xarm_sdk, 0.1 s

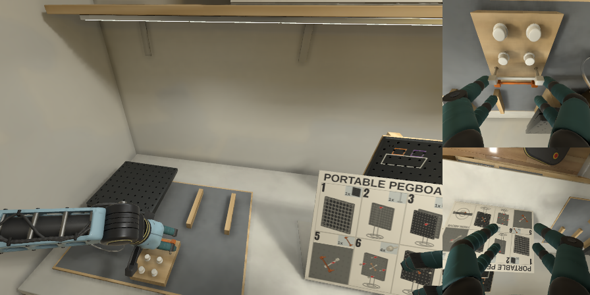R 382 -213 1155, 32 11 -94, -32 95 0, 55, tips 19 -36 131, 19 35 131, -19 36 131, -19 -36 131. L 400 328 927, 43 8 -90, -18 98 0, 80, tips 19 48 131, 19 -48 131, -19 -40 131, -19 40 131. Base. Head 21 34. Camera 135 32 1485, 77 30 -57, 36 -93 0
right.set_servo_cartesian([382.4, -212.8, 1154.8, -179.9, 19.8, -161.3])
right.set_gripper_position(421)
right.move_thumb(18.6, -36.0, 131.1)
right.move_index(18.6, 35.4, 131.1)
right.move_middle(-18.6, 35.6, 130.8)
right.move_ring(-18.6, -35.5, 130.6)
left.set_servo_cartesian([400.1, 327.6, 926.9, -180.0, 26.1, -169.4])
left.set_gripper_position(607)
left.move_thumb(18.6, 47.7, 130.8)
left.move_index(18.6, -48.3, 130.8)
left.move_middle(-18.6, -40.2, 131.1)
left.move_ring(-18.6, 39.6, 131.1)
base.move(0.0, 0.0, 0.0)
head.move(21.2, 34.3)

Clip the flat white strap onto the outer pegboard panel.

right.set_servo_cartesian([382.1, -212.8, 1154.9, -180.0, 19.8, -161.3])
right.set_gripper_position(423)
right.move_thumb(18.6, -36.2, 131.1)
right.move_index(18.6, 35.7, 131.1)
right.move_middle(-18.6, 35.4, 130.7)
right.move_ring(-18.6, -35.2, 130.7)
left.set_servo_cartesian([404.0, 331.8, 966.1, -180.1, 26.5, -168.4])
left.set_gripper_position(493)
left.move_thumb(18.6, 40.3, 130.8)
left.move_index(18.6, -35.2, 130.9)
left.move_middle(-18.6, -35.2, 131.1)
left.move_ring(-18.6, 35.0, 131.1)
base.move(0.0, 0.1, 0.0)
head.move(21.1, 34.4)
